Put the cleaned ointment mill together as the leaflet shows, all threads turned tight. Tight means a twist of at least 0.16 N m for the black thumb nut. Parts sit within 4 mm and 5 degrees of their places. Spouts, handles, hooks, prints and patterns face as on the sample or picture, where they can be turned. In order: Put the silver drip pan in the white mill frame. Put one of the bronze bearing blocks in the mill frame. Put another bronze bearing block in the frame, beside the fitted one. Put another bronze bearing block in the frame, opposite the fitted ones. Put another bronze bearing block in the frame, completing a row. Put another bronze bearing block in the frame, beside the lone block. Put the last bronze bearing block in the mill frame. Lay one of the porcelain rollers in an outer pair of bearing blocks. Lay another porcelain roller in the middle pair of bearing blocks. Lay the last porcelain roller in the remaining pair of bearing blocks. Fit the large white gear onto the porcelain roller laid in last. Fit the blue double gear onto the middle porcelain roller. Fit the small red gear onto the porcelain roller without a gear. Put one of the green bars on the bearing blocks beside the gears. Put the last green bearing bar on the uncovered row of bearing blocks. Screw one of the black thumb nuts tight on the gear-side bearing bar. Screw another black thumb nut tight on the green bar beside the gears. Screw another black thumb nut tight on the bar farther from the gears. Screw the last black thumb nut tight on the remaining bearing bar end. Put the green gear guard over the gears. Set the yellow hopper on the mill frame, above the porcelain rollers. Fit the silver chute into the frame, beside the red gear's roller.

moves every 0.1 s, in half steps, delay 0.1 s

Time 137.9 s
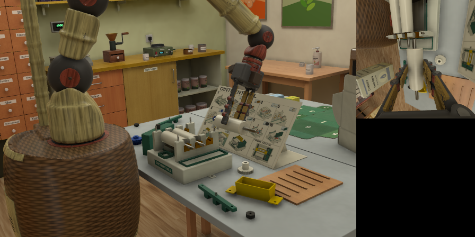C516 R533588552458586470571551548042e483462551

R431476582485500522500
R429484582487500522500
R428498580490502517500
R434512577494502510500
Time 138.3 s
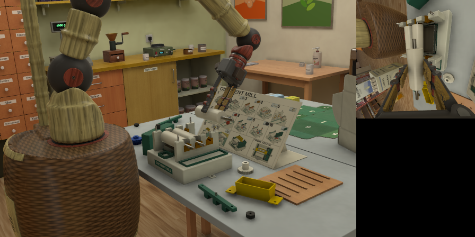C516 R519586569447576461563565542042e483465562

R445530562
R459546544
R479548523
R494538508
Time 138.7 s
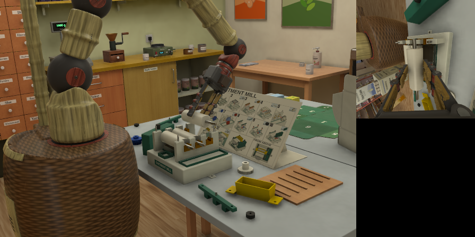C516 R510594579446575461563567541042e482467568

R498518500
hold
hold
hold
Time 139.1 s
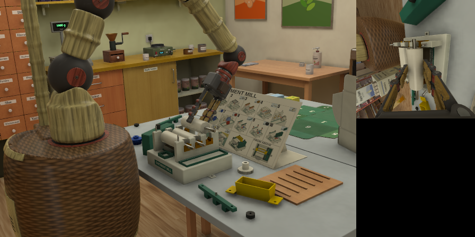C516 R510598580446575461563566541042e484470570

hold
R501496498
R501496496
hold
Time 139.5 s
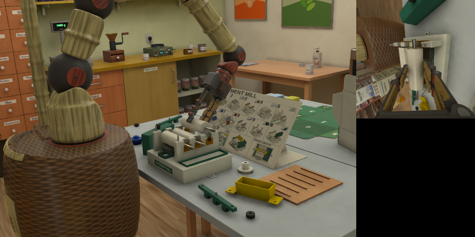C516 R510599580446575461563566541042e484471570

hold
hold
R500496498
R501502498499500502500
R501504498
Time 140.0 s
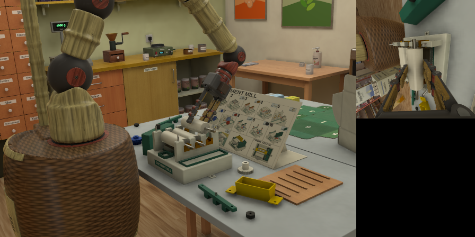C516 R510599580446575461563566541042e484471570

R500506498
R500504498
R500504498
R500504498
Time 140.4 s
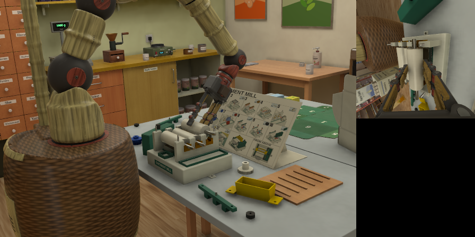C516 R510602580445574461562567540042e486473571

R500506498
R500504498
R500504498
R500504498
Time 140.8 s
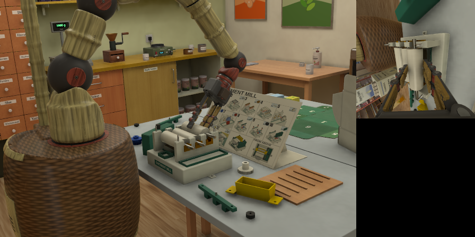C516 R510604580445574461562567540042e487474571

R500506498
R500506498
R500504498
R500504498
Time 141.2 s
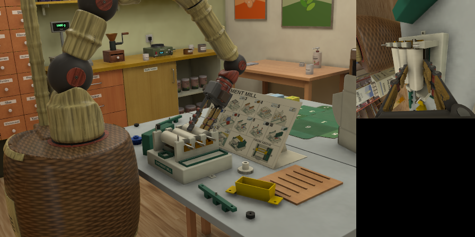C516 R510607580445574461562567540042e488476572

R500504498
R500502498
R500500498
hold
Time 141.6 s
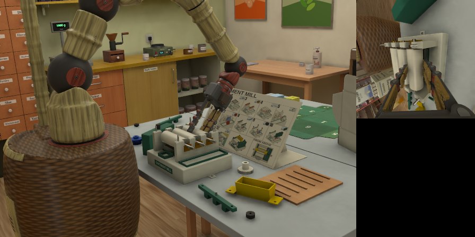C516 R510608580445574461562567541042e489477572

hold
R500494498500500500500
hold
hold
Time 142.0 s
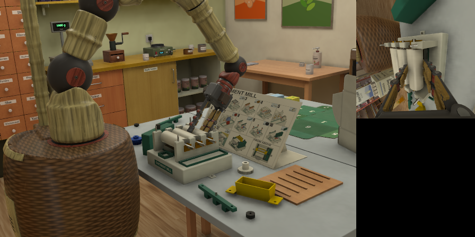C516 R510608580445574461562567540042e489477572

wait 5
R500496498500500500510
R500496498500500500509
hold
hold
hold
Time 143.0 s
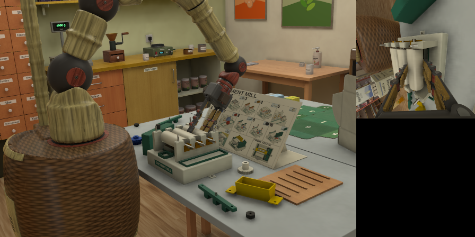C516 R510607580445574461562567541047e488476572

hold
hold
hold
hold
R510484506
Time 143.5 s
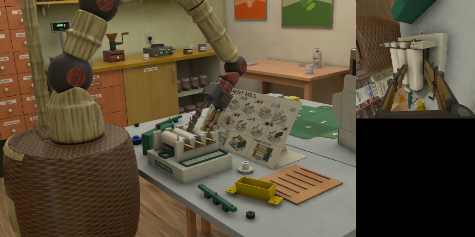C516 R510608580445574461562567541051e488477572

R524470515501500498482
R550458519506500488500
R570454519510502481500
R587464504515502476500
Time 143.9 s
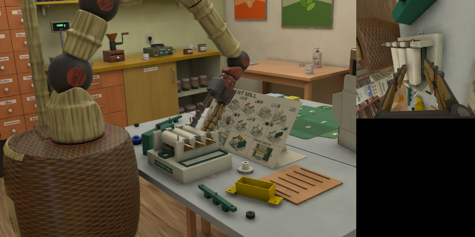C516 R516603583448576462564565542051e488475572

R597486486516504474500
R597504465518504471500
R589514449518504469500
R568522429518504469500
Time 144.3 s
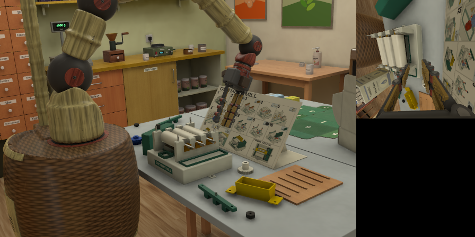C516 R538600580464590475577544547033e488470562

R548528413518502469500
R527534403519502469500
R511540405520504471500
R501544416516504474500
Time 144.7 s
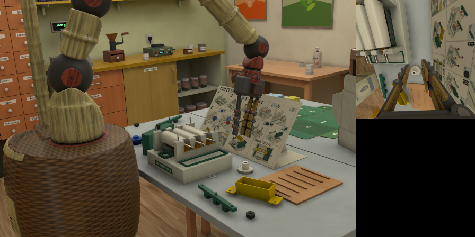C516 R547605564481597487584523549033e486466552

R496544431513504476500
R496542456510502481500
R495536477507502486500
R496520493
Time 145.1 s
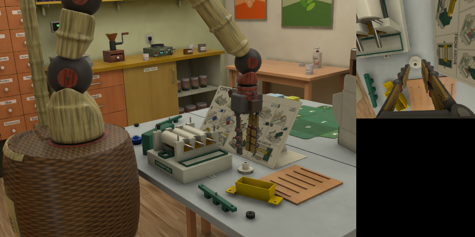C516 R548616549498600499588502548033e483465541

hold
hold
hold
hold
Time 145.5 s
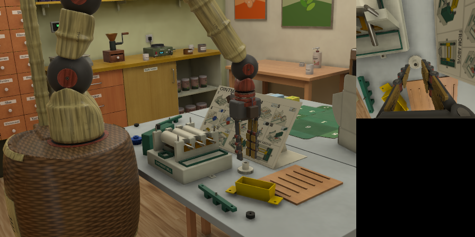C516 R547618549500600500588500547033e483466541

hold
R496498501
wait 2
R498496500
hold
R498498500
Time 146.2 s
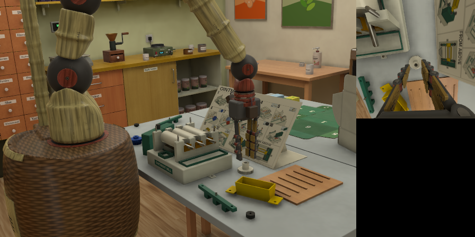C516 R547618549500600500588500547033e483466541

R498510500
R500522500
R500526500
R498524499500500500476
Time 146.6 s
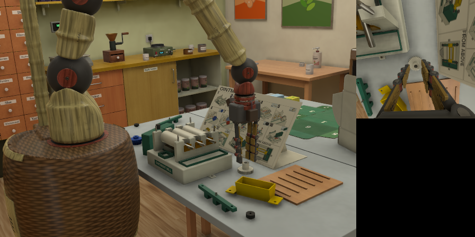C516 R547621549500600500588500547033e485467541

R498518499
R498512499
R498504500
R498500500
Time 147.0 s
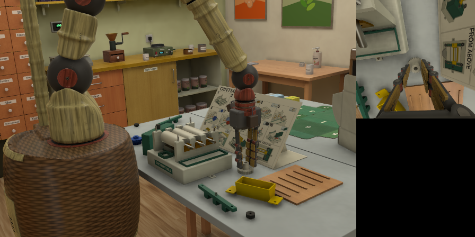C516 R547625549500600500588500547026e487470541

hold
hold
hold
hold
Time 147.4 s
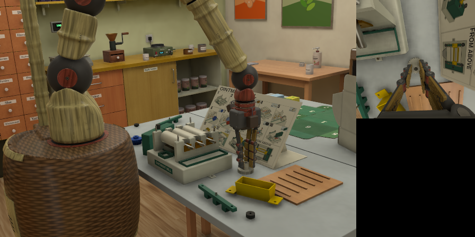C516 R547625549500600499588500547020e488470541

R498482500504498501500
R496470501507498504500
R496466499517498510500
R495470497524498517500
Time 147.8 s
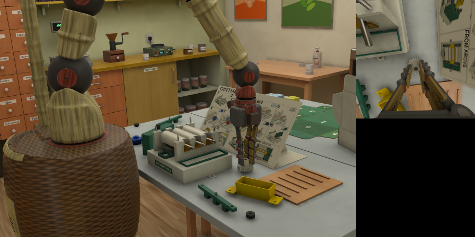C516 R547621549496600505588501548020e486468539

R499470494531498519500
R496474491532498521500
R495476487531498519500
R493478485531498519500
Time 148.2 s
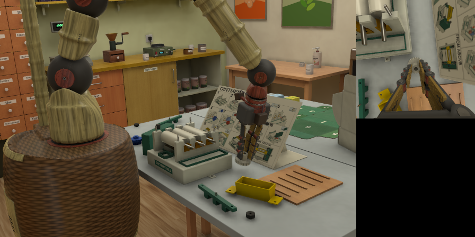C516 R546616547481595527587503550020e491471530

R490480484531498519500
R490482482531498519500
R489484480531498519500
R487486480531498519500
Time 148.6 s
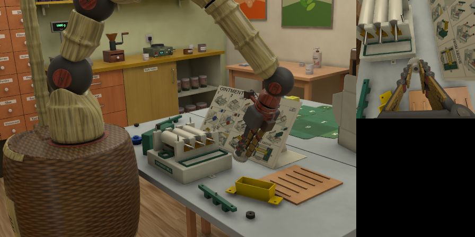C516 R545613543468582547585504552020e497478521

R485490481531498519500
R483490481531498519500
R479492482531498519500
R476494485531500519500
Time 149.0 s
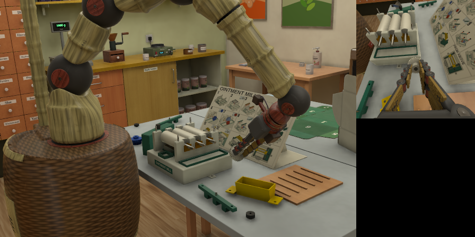C516 R542611540458566562584504554020e503485514

R473496492531500519500
R471496499531498519500
R471498507531498519500
R475498514533500519500
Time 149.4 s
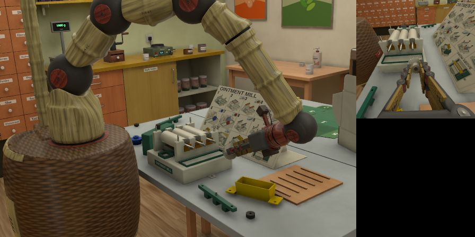C516 R537611538449544574583503555020e508497506

R475498518531500519500
R478496519531500519500
R480496519531500519500
R482496519529500518500
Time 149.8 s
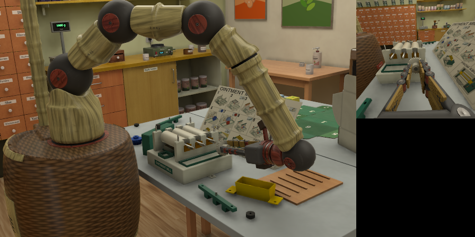C516 R532611542444514582583502556020e514514503

R484496518521500512500
R486496518514500507500
R490496510507500504500
hold
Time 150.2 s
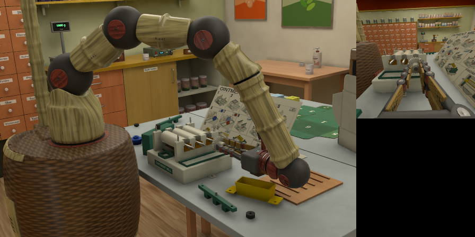C516 R530611545444501583583502556019e516520503

hold
hold
hold
R495496505
R492496510
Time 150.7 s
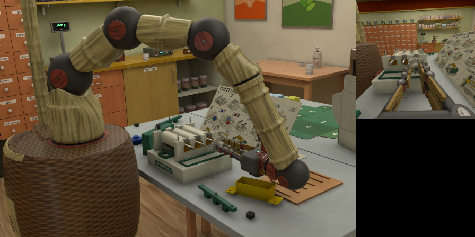C516 R530611545444500583583502556019e516520503

R493496512
R492496510
R490498509
R490498510
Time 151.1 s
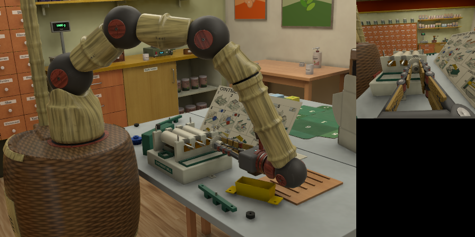C516 R528611548444501583583502556019e516519505

R492496510
R492498510
R490498510
R489498513
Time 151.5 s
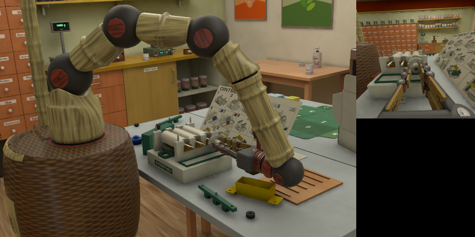C516 R527610550444500583583502556019e516519505

R489498513
R491498512
R490498510
R490498510
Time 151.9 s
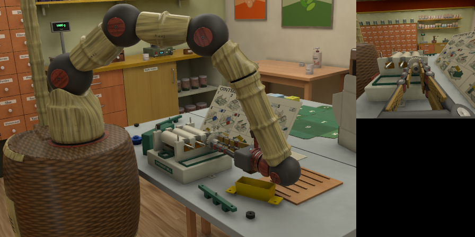C516 R526610552444500583583502556019e516518507

R491498512
R490498510
R492498508
hold
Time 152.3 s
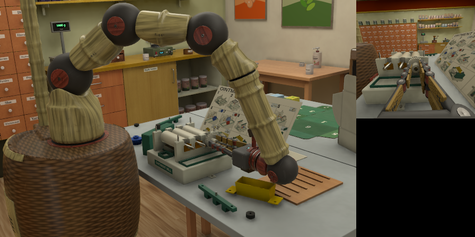C516 R525610553444500583583502556019e516517508

hold
hold
R498496500
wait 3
R498496500500500500513
hold
hold
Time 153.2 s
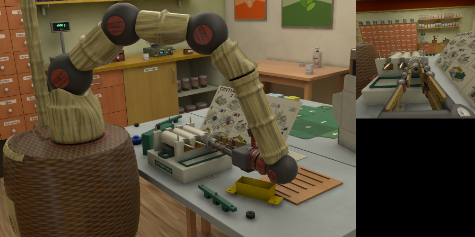C516 R525610554444500583583502556020e516517508

hold
hold
hold
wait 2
R510498479
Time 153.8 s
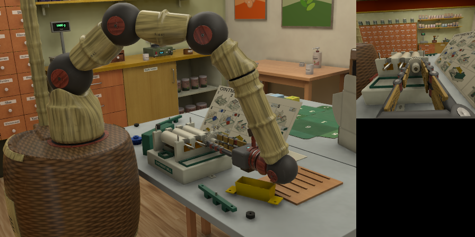C516 R525610554444500583583502556033e516517508

R522494460
R519468457
R502438473
R473424508
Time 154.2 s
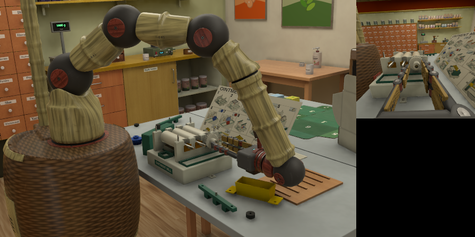C516 R528606546444500583583502556033e514514504

R446426543500500498500
R435432564495500495500
R434440571486500491500
R433450573476500485500
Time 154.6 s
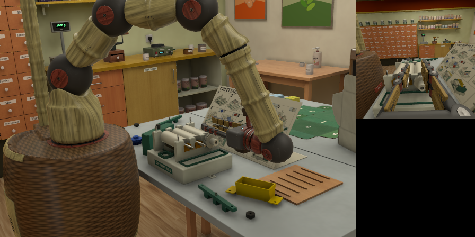C516 R519593554444503583583501556033e509499509

R431456573469500482500
R431462573467500481500
R429468576466498479500
R430474578466500479500
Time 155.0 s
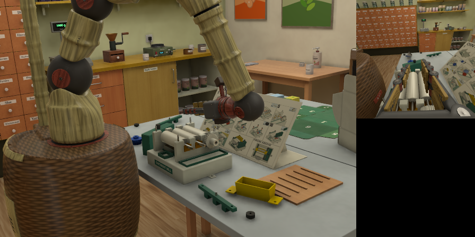C516 R505584569447526580584503555033e492473521

R428480580466500479500
R426486581466500479500
R426492581466502479500
R428498580466502479500
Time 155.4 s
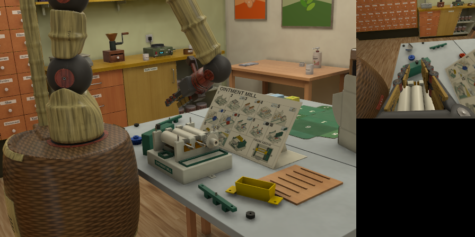C516 R488580588454556568584503554033e461451537

R428504580467502481500
R432512577469502481500
R433518575469502481500
R435522573469502481500
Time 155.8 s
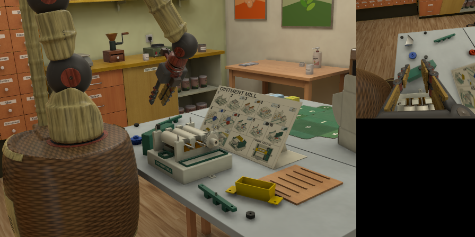C516 R474582603463576554585504553033e444444543

R438528570471502480500
R439538565471504480500
R441546563471504480500
R444556560471502480500
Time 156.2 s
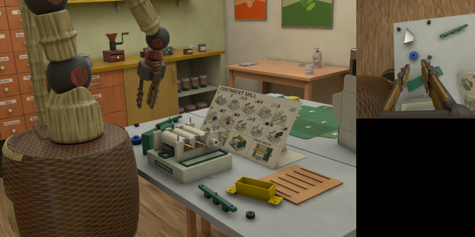C516 R460590619478592532587503550033e435442553

R451566554471502480500
R459574546471502480500
R471580533473502482500
R482572519480504484500
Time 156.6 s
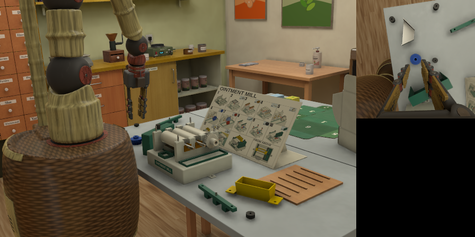C516 R451603629491599513587502549033e436445572

R491556504485504487500
R497532497492502492500
R499512496
hold
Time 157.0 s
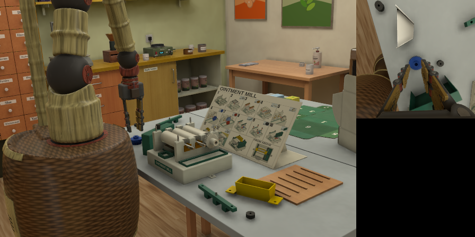C516 R448616632501600500588500547033e435452589

R500496498
hold
hold
hold
R501496496
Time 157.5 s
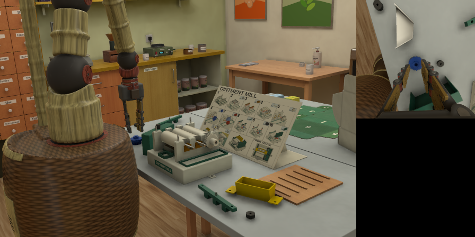C516 R449617632501600500588499547033e435453589

hold
hold
hold
R500516498
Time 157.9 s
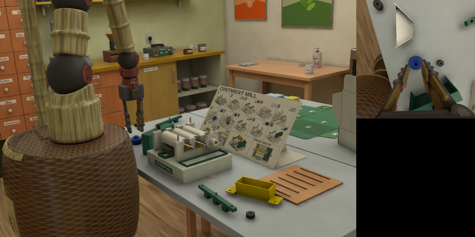C516 R449617632501600500588499547033e435453589

R500532498500500500477
R500534498
R500522498
hold
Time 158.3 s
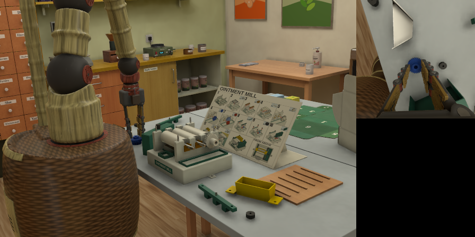C516 R449623632501600500588500547033e437456593

R499500496
hold
hold
hold
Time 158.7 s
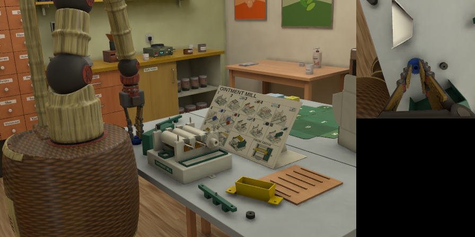C516 R449624632501600500588499547020e437457594

hold
R501474498503498503500
R504450493508498506500
R513432478517500510500
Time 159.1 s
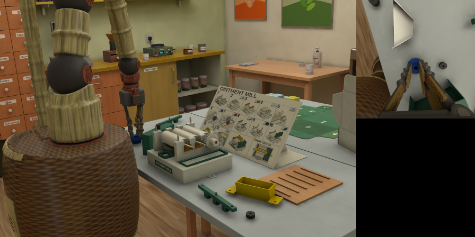C516 R449619632498600503588500548020e437454589

R522430464522500515500
R531430456525498519500
R538430450527496518500
R543432445529496518500
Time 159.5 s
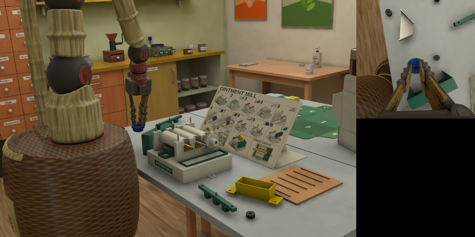C516 R456604623486597521587502549020e439446565

R546432440531498518500
R549436435531498518500
R550440431529496520500
R551446429529496520500
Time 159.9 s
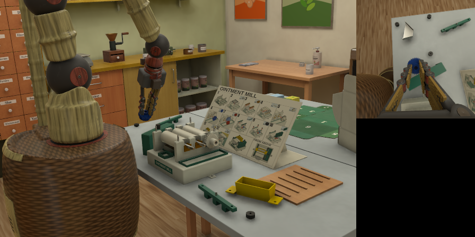C516 R466591609472586542586503551020e438444547

R557450425529496518500
R556454423529496518500
R557462417529496520500
R560468414532498521500
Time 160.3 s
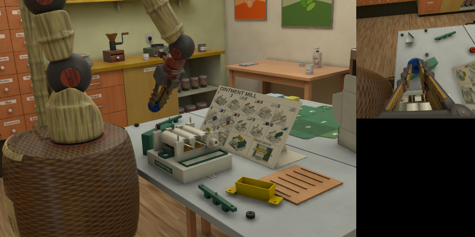C516 R476582596462572558585503552020e444445541

R562476412532498521500
R562484412532496521500
R562496412532496521500
R562506412532496521500
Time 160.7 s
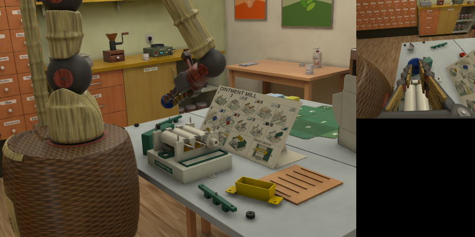C516 R490577578452549573584503554020e465453531

R560514412532496521500
R558522415532498521500
R557534417534498521500
R553544420531498519500
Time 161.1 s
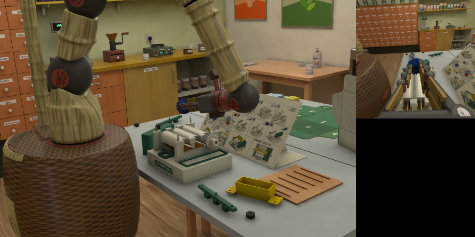C516 R506581557446519582583502555020e494477513

R553552426526498516500
R551560429520498514500
R546570434510498508500
R544578441
